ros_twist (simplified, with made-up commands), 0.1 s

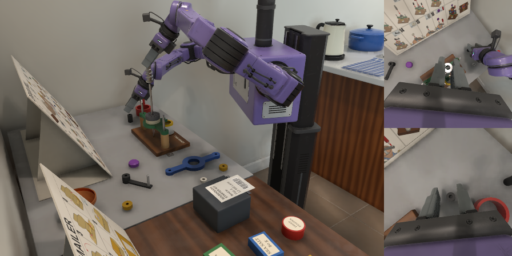R 572 -211 72, 61 -7 -79, -12 -99 0, 37. L 474 -9 320, 57 -24 -78, -37 -93 1, 17. Base. Camera 489 1142 613, -13 -89 -44, -99 16 -2

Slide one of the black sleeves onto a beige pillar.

right_twist: {linear: {x: 0.000, y: 0.000, z: 0.000}, angular: {x: 0.00, y: 0.00, z: 0.00}}
right_gripper: {position: 0.037}
left_twist: {linear: {x: 0.006, y: 0.000, z: -0.024}, angular: {x: 0.00, y: 0.00, z: 0.00}}
left_gripper: {position: 0.000}
cmd_vel: {linear: {x: 0.000, y: 0.000}, angular: {z: 0.00}}
